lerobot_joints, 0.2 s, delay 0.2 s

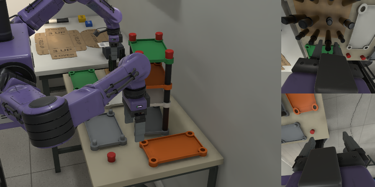R joints 144 74 43 126 70 105 -168, 401 -300 221, 0 0 -100, 0 -100 0, 94. L joints 130 4 -31 83 43 -62 -34, 533 453 149, 0 0 -100, -19 -98 0, 38. Torso joints 707. Base. Camera 137 -1114 821, 29 83 -49, 95 -32 1
{"right_j1.pos": 143.6, "right_j2.pos": 74.1, "right_j3.pos": 43.1, "right_j4.pos": 125.8, "right_j5.pos": 70.3, "right_j6.pos": 105.4, "right_j7.pos": -167.6, "right_grip.pos": 100, "left_j1.pos": 129.8, "left_j2.pos": 4.0, "left_j3.pos": -30.7, "left_j4.pos": 83.0, "left_j5.pos": 43.3, "left_j6.pos": -62.2, "left_j7.pos": -34.3, "left_grip.pos": 40, "t1.pos": 707.2, "forward.pos": 0.0, "left.pos": 0.0, "turn_left.pos": 0.0}

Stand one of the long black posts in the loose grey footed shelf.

{"right_j1.pos": 143.6, "right_j2.pos": 74.1, "right_j3.pos": 43.1, "right_j4.pos": 125.8, "right_j5.pos": 70.3, "right_j6.pos": 105.4, "right_j7.pos": -167.6, "right_grip.pos": 100, "left_j1.pos": 129.7, "left_j2.pos": 4.0, "left_j3.pos": -30.7, "left_j4.pos": 82.9, "left_j5.pos": 43.3, "left_j6.pos": -62.2, "left_j7.pos": -34.2, "left_grip.pos": 0, "t1.pos": 707.1, "forward.pos": 0.0, "left.pos": 0.0, "turn_left.pos": 0.0}
